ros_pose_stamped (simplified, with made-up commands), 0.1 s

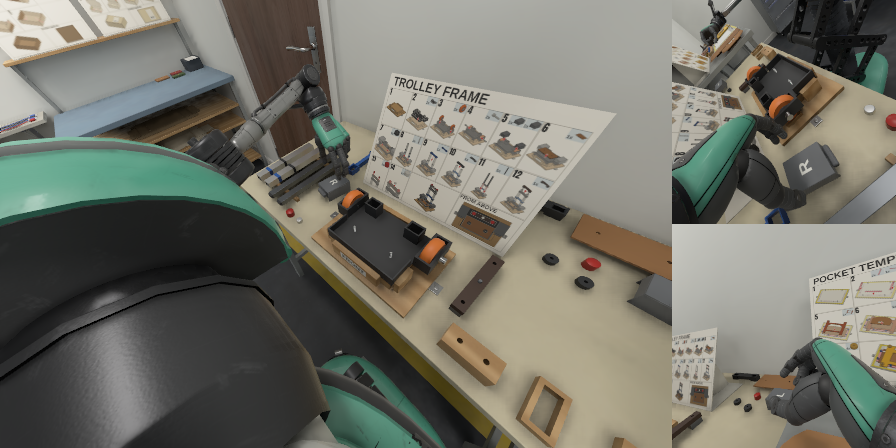R 471 -322 945, 25 84 -47, 90 -2 44, 17, tips 15 24 124, 15 69 126, 7 43 74, -10 40 66, -21 39 60. L 453 494 855, 0 0 -100, 18 98 0, 76, tips 15 -1 125, 23 -93 126, 6 -92 125, -10 -40 66, -21 -39 60. Base. Head 47 44. Camera 126 60 1251, 36 52 -77, 72 -68 -12
right_pose: {position: {x: 0.4707, y: -0.3218, z: 0.9450}, orientation: {x: -0.533, y: -0.673, z: -0.476, w: 0.190}}
right_gripper: {position: 0.0170}
right_thumb: {thumb_x: 0.0152, thumb_y: 0.0241, thumb_z: 0.1243}
right_index: {index_x: 0.0152, index_y: 0.0693, index_z: 0.1255}
right_middle: {middle_x: 0.0066, middle_y: 0.0430, middle_z: 0.0737}
right_ring: {ring_x: -0.0099, ring_y: 0.0405, ring_z: 0.0660}
right_little: {little_x: -0.0214, little_y: 0.0391, little_z: 0.0595}
left_pose: {position: {x: 0.4530, y: 0.4942, z: 0.8548}, orientation: {x: 0.091, y: 0.996, z: 0.001, w: 0.000}}
left_gripper: {position: 0.0762}
left_thumb: {thumb_x: 0.0150, thumb_y: -0.0013, thumb_z: 0.1245}
left_index: {index_x: 0.0233, index_y: -0.0927, index_z: 0.1255}
left_middle: {middle_x: 0.0062, middle_y: -0.0922, middle_z: 0.1251}
left_ring: {ring_x: -0.0098, ring_y: -0.0402, ring_z: 0.0663}
left_little: {little_x: -0.0215, little_y: -0.0390, little_z: 0.0597}
base: {forward: 0.0000, left: 0.0000, turn_left: 0.000}
head: {pan: 0.823, tilt: 0.773}

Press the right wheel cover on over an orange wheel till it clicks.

right_pose: {position: {x: 0.4707, y: -0.3217, z: 0.9453}, orientation: {x: -0.533, y: -0.673, z: -0.476, w: 0.190}}
right_gripper: {position: 0.0168}
right_thumb: {thumb_x: 0.0152, thumb_y: 0.0240, thumb_z: 0.1243}
right_index: {index_x: 0.0150, index_y: 0.0692, index_z: 0.1251}
right_middle: {middle_x: 0.0065, middle_y: 0.0434, middle_z: 0.0739}
right_little: {little_x: -0.0209, little_y: 0.0392, little_z: 0.0593}
left_pose: {position: {x: 0.4528, y: 0.4948, z: 0.8518}, orientation: {x: 0.090, y: 0.996, z: 0.001, w: 0.000}}
left_thumb: {thumb_x: 0.0152, thumb_y: -0.0009, thumb_z: 0.1245}
left_index: {index_x: 0.0233, index_y: -0.0928, index_z: 0.1255}
left_middle: {middle_x: 0.0062, middle_y: -0.0918, middle_z: 0.1251}
left_ring: {ring_x: -0.0098, ring_y: -0.0396, ring_z: 0.0663}
left_little: {little_x: -0.0210, little_y: -0.0389, little_z: 0.0590}
